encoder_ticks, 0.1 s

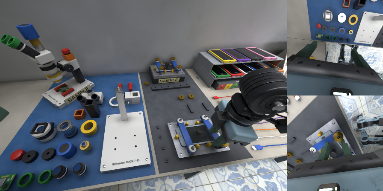R joints 134 63 -97 136 -84 88 -4, 374 -248 59, 0 0 -100, -97 23 0, 36. L joints 159 67 -83 126 127 -113 68, 334 300 265, 1 1 -100, 0 -100 -1, 110. Torso joints 317. Base. Camera 223 -2 412, 71 -2 -71, -3 -100 0
3575,2762,940,3595,1087,3048,2004,36,3857,2805,1106,3479,3489,767,2817,110,317,0,0,2048

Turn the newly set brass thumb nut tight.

3571,2758,943,3565,1083,3050,1978,36,3857,2806,1106,3479,3490,767,2817,110,317,0,0,2048
